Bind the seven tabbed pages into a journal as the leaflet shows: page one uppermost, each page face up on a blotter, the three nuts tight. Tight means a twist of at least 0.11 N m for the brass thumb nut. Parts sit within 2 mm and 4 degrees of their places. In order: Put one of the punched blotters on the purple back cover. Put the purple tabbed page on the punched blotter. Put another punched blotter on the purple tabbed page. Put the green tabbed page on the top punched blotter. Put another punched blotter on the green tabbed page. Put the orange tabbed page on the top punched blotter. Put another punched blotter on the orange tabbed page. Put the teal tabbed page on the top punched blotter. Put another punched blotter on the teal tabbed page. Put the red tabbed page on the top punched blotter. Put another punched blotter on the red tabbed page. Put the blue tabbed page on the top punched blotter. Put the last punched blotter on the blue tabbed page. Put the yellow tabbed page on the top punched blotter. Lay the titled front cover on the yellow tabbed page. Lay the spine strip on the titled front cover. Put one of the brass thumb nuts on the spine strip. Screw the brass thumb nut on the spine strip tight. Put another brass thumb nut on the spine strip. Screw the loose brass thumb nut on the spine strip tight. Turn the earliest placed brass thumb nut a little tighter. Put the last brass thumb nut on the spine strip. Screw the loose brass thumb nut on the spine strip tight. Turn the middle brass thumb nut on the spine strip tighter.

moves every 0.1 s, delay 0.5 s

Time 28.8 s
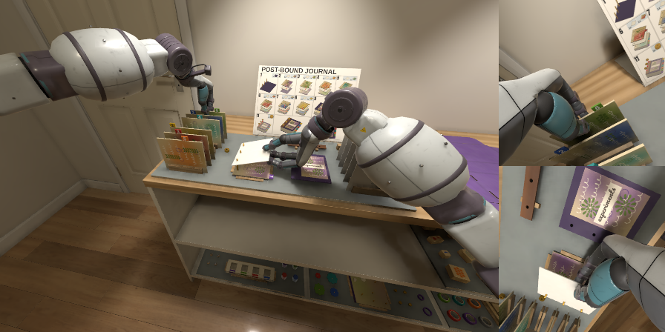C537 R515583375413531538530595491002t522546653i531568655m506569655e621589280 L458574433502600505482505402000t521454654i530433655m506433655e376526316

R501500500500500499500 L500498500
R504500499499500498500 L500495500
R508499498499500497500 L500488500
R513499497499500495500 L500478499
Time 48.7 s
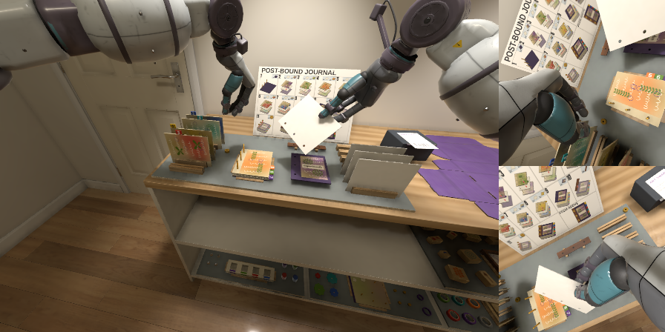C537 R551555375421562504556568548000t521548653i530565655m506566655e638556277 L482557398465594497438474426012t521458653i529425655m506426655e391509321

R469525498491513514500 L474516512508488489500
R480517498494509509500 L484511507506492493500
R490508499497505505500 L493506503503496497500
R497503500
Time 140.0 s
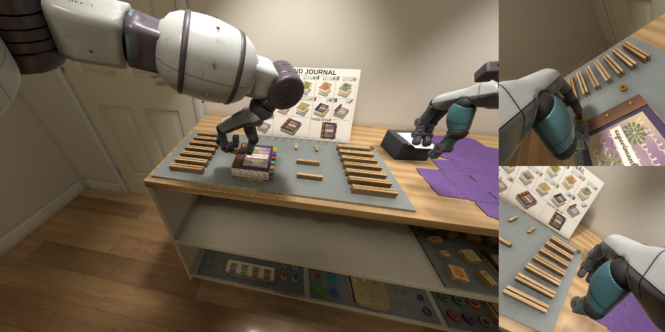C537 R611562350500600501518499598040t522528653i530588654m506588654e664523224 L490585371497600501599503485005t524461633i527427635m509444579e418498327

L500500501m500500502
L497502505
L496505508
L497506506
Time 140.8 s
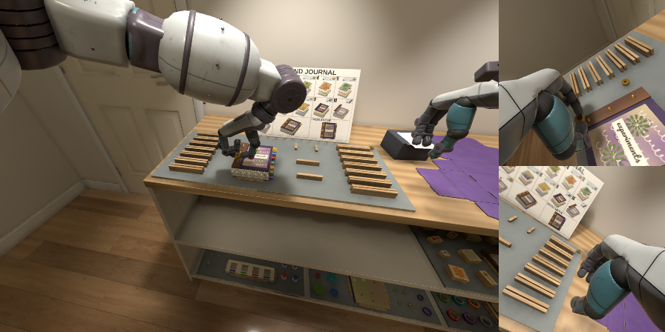C537 R611562350500600501518499598040t522528653i530588654m506588654e664523224 L490587370497600500599503486005t524461633i527427636m509445581e419498327

L500502500
L500502500
L500502500
L500503500
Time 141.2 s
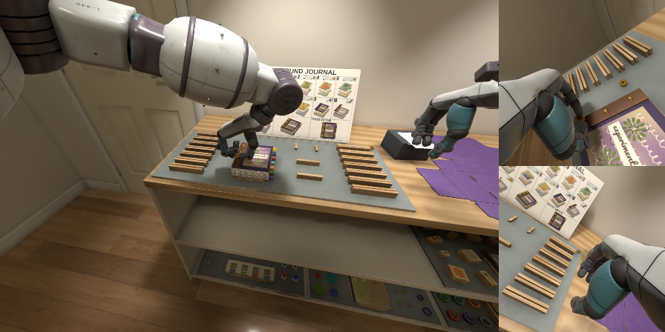C537 R611562350500600501518499598040t522528653i530588654m506588654e664523224 L489589371497600500599503486005t524461633i527427636m509444581e419499327

L500503500
hold
hold
hold
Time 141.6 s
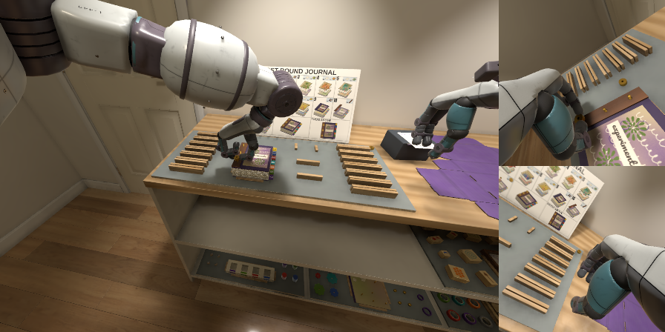C537 R611562350500600501518499598040t522528653i530588654m506588654e664523224 L489590371497600500599503486005t524461633i527427636m509444581e419500328

L500501499
L500502500500504500500
L500501501500524499500t501495499i500504498e484494494
L500501501499547498500e465490487
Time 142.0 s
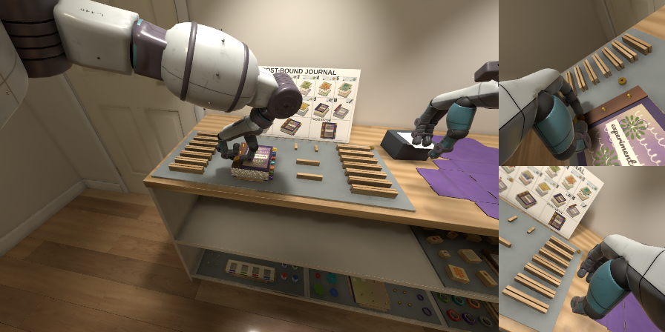C537 R611562350500600501518499598040t522528653i530588654m506588654e664523224 L489591371497600500599503486005t524462633i527427636m509444581e419500328

L500500501499559497500t502494498i501505497m500500499e450493482
L500500501499562497500i501506497m500500498e443500479
L501499502498561498500t501493497e438504476
L501499502498559498500i501507497e440510475
L501499502498555498500
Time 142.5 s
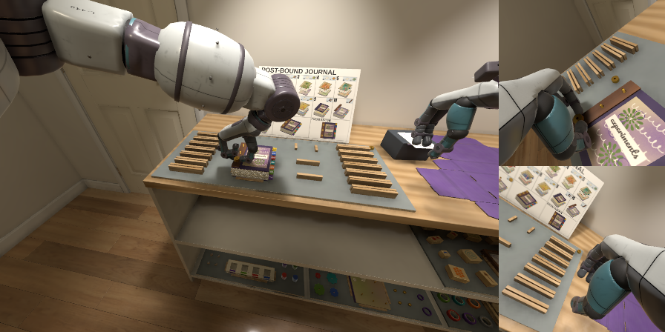C537 R611562350500600501518499598040t522528653i530588654m506588654e664523224 L489591371497600500593502464005t524461633i527427636m509444581e417499327

L501499502498550498500e455516479
L501499502499545498500t501492497
L501499502499540498500e473513486
L501499502500537498500
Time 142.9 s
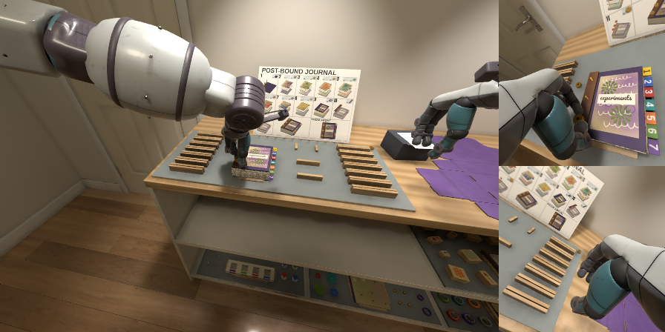C537 R611562350500600501518499598040t522528653i530588654m506588654e664523224 L490591372498600497532498405005t525461633i527427635m509444579e396498319

L501499502500535498500
L501499501500534499500e487520497
L501499502499533499500e489533502
L501500502499533499500e491547506
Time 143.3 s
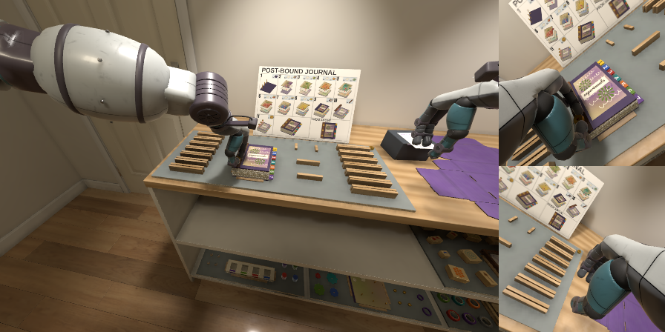C537 R611562350500600501518499598040t522528653i530588654m506588654e664523224 L490591372496600496464495407005t525461633i527428635m509444579e379503311

L500500501499534499500e496544508
L501500501499535500500
L501500501499537500500
L501500500499538500500
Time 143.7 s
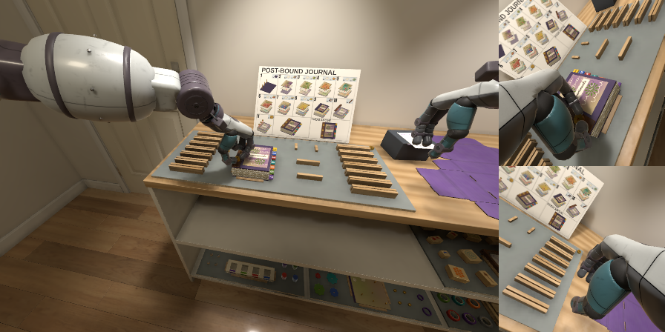C537 R611561350500600501518499598040t522528653i530588654m506588654e664523224 L490591372495600498423495436005t525462634i527428635m509444579e372509308

L501500500499528499500
hold
L501500501499503500500
hold
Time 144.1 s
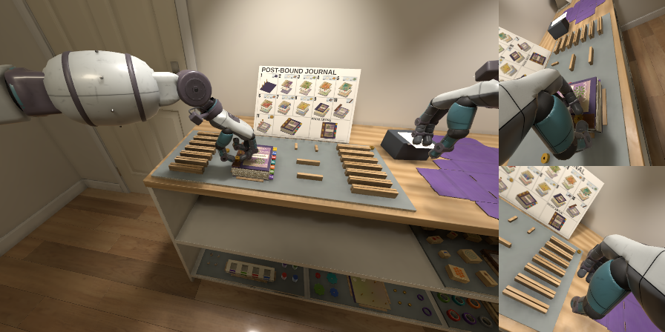C537 R611561350500600501518499598040t522528653i530588654m506588654e664523224 L491591372494600500402494481005t526462634i527428635m509444579e370525311

hold
L500499501t500493497i501505498
L500498501500497500500t500497499i501502499
L500496501500484500500t500501500i500501500e492489493
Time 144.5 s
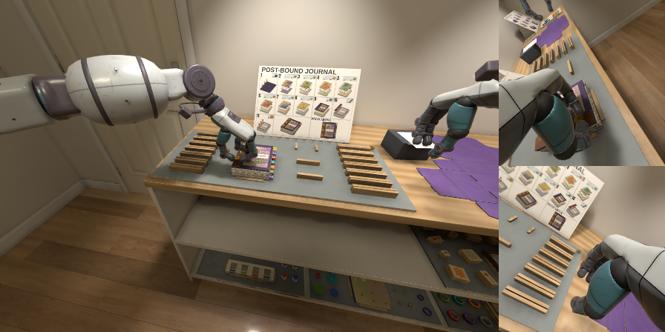C537 R611561350500600501518499598040t522528653i530588654m506588654e664523224 L491591372496600502401496512005t526461634i527428635m509444579e374531315

L500495502500470500500i500499500e487481488
L499494501500463500500e487479487
L499495500501463500500t500501499i500499499e488479487
L499498500501464500500t500502500i499498500e492481490
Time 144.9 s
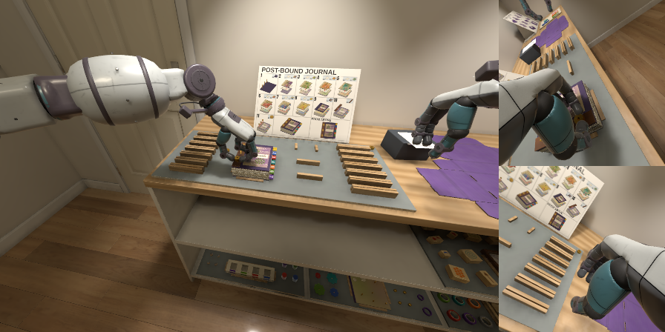C537 R611561350500600501518499598040t522528653i530588654m506588654e664523224 L491591372496600501401496512005t526462634i527428635m509444579e375531315

L499500500501465499500t500504500i499495500m500500501
L499501500501465499500t499502500i499494500m500501507
L498500500501464500500t499499500m500502509
L499500500500463500500m500501509
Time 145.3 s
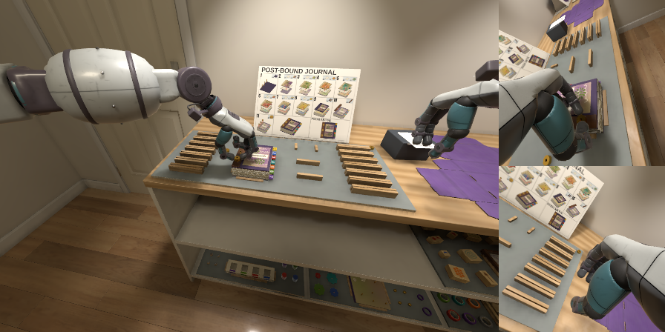C537 R611561350500600501518499598040t522528653i530588654m506588654e664523224 L491589372495600498405494470007t525463634i527427636m509444579e371525311

L499499500500462500500m500500507
L500500499501459501500
L499500499501455501500e529490518
L500501498500451501500m500500501e538487522
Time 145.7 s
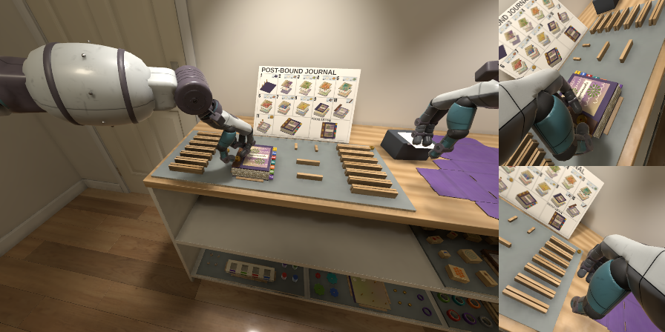C537 R611562350500600501518499598040t522528653i530588654m506588654e664523224 L490589372497600496431495427012t525466633i526421635m509445583e369519308

L500501498500446502500m500500501e545486525
L500502498499443502500e553490527
L500503498499440502500e555495526
L500504497499439502500e556494523
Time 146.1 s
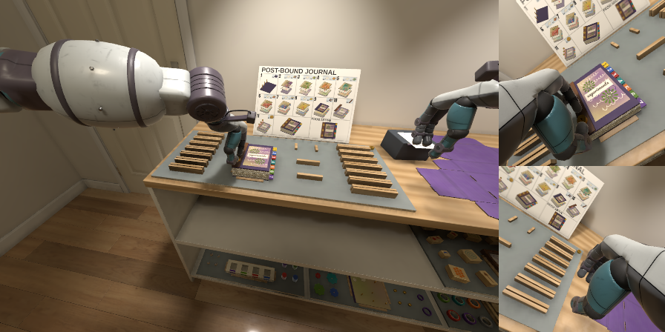C537 R611561350500600501518499598040t522528653i530588654m506588654e664523224 L490589372500600495482495402011t525464634i526420635m509446592e374516312

L501504497499439503500e558479516
L502501498499448503500e551469508
L502499498499470502500e533478503
hold
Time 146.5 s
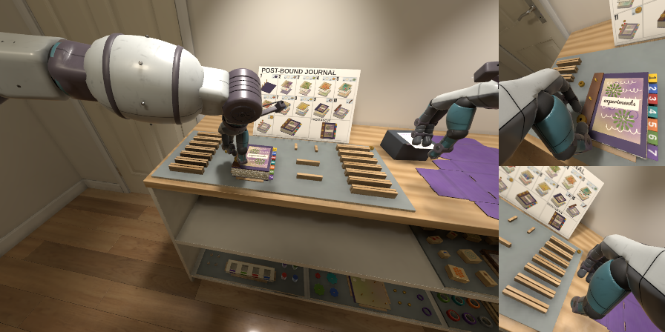C537 R611562350500600501518499598040t522528653i530588654m506588654e664523224 L489590372505600496557494418011t525464634i526420635m509446593e390512321

L498500499498499501500
hold
hold
Lt499498500i500503500
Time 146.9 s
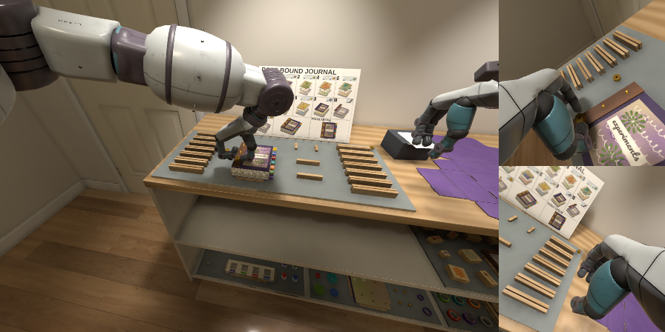C537 R611562350500600501518500598040t522528653i530588654m506588654e664523224 L490591371506600500598494483011t525464634i526420635m509446593e410505327

L501500500t500496500i501505500
hold
Lt500496500i501505500
Lt500502500i500505500
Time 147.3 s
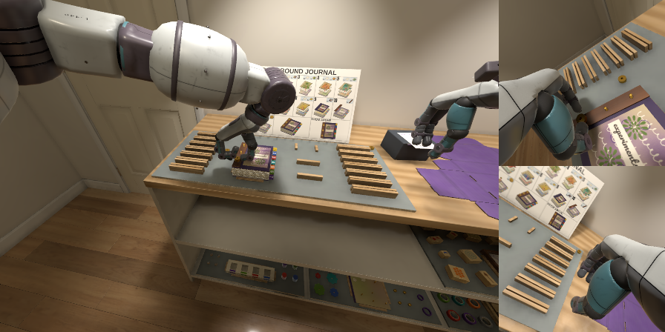C537 R611562350500600501518499598040t522528653i530588654m506588654e664523224 L490591371505600499599495486011t525464634i526420635m509446593e414503327

Lt500501499i500501499
Lt500498498i500502498m500500498
Lt501494497i501504497m500501496
L500500500500509500500i501506497
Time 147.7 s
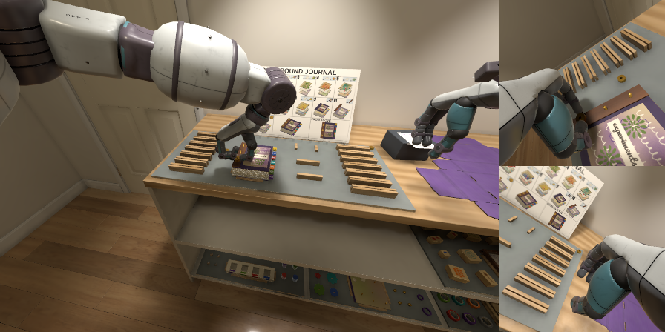C537 R611562350500600501518499598040t522528653i530588654m506588654e664523224 L490591371505600498599495486005t524461634i527425635m509446593e414503327

L500500501500532500500t500494498i501507498m500500496e482495493
L500500502501552500500m500500496e467493487
L500500503501560500500i501507497m500500496e456494482
L500500503500561500500t501495498m500500496
L501501503500560499500m500500496e447509478
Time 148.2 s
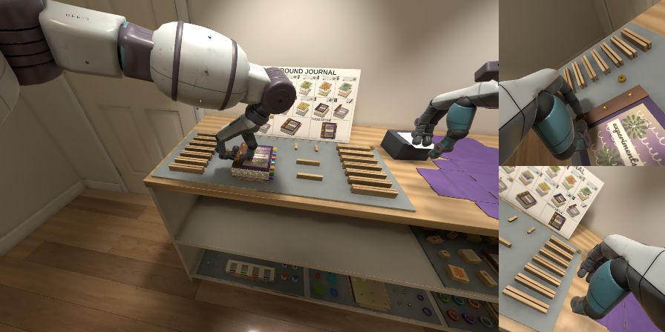C537 R611562350500600501518499598040t522528653i530588654m506588654e664523224 L490591371505600498599495485004t524460632i527426635m509446590e414503327

L501501503500557499500m500500496
L501500502501553498500e453513477
L501500502500549498500m500499498
L502500502500544498500
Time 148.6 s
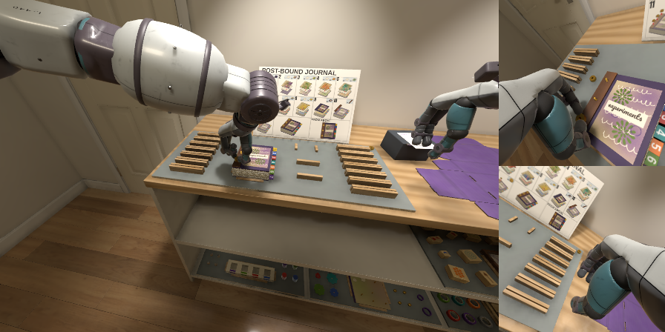C537 R611562350500600501518499598040t522528653i530588654m506588654e664523224 L489591372502600495563495423003t523460632i527426636m509447585e402501323

L501501502500539498500t501493498i501507497m500498498e476513487
L501501501500536498500
L501501501499534499500
L501501501499533499500
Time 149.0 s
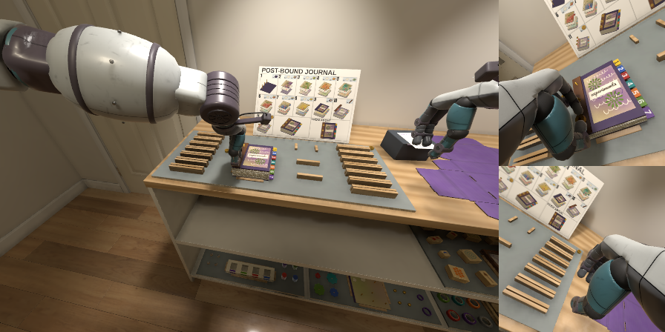C537 R611562350500600501518499598040t522528653i530588654m506588654e664523224 L490591372497600495488495401004t524461633i527427635m509446581e382505314

L502501501499533499500e493529503
L501501501499533499500e496540507
L501502500498534500500
L501502500499536500500
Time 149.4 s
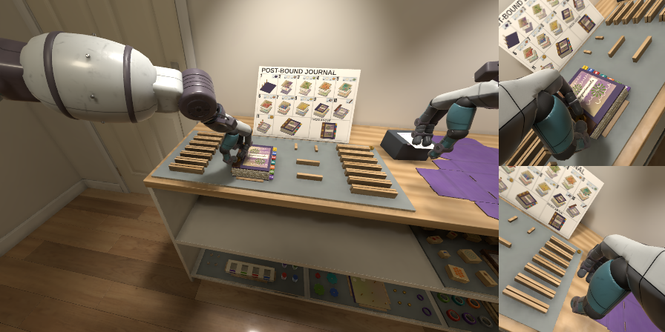C537 R611562350500600501518499598040t522528653i530588654m506588654e664523224 L490590373495600498436495423005t524461633i527427635m509444579e372509309

L501501499499537500500
L501501499498533500500
L501501500498520500500
L501501500
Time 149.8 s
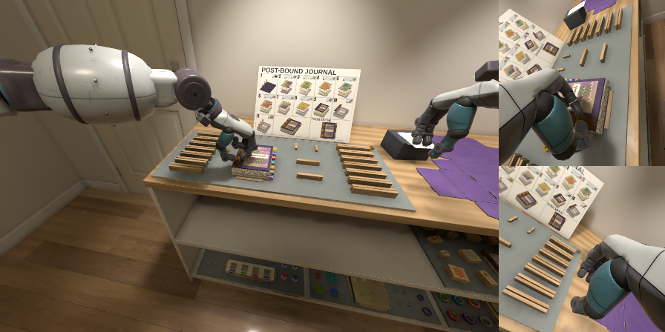C537 R611561350500600501518499598040t522528653i530588654m506588654e664523224 L491590373495600500407495462005t524461633i527428635m509444579e370520309

hold
hold
hold
Li501505497
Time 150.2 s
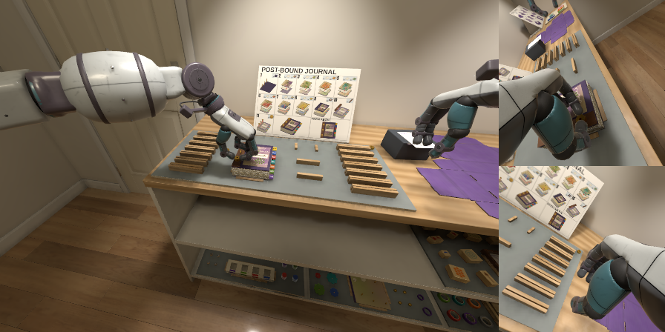C537 R611561350500600501518499598040t522528653i530588654m506588654e664523224 L491590372495600502401495510005t524461633i527428635m509444579e374529314

L500499500499497500500t500497499i500503499
L500498500500485500500t500501500i500499500e492491493
L500498501500471500500
L499497500500463500500t500501500e485481486
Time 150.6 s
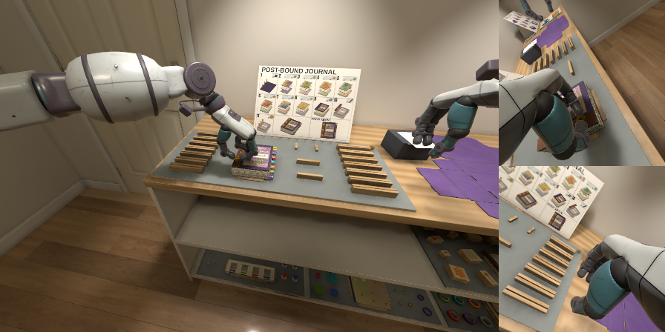C537 R611561350500600501518499598040t522528653i530588654m506588654e664523224 L491590372495600502401495513005t524461633i527428635m509444579e375530315

L499498500500462499500t500502500i499497500m500501502
L499498500501464499500t500504500i499494500m500501504e492478489
L499500500501465500500i499494500m500501508
L499500500501464500500t500501500m500501509e498498498
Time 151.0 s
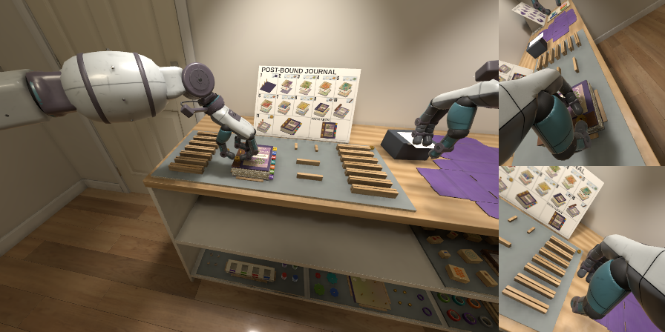C537 R611562350500600501518500598040t522528653i530588654m506588654e664523224 L491590372495600501400495498005t524461633i527427635m509444579e374529314

L499498500501463500500m500500508e501509503
L498500500501462500500t500499500i500499500m500500506
L499500499501461500500
L500500499501457500500e522490514
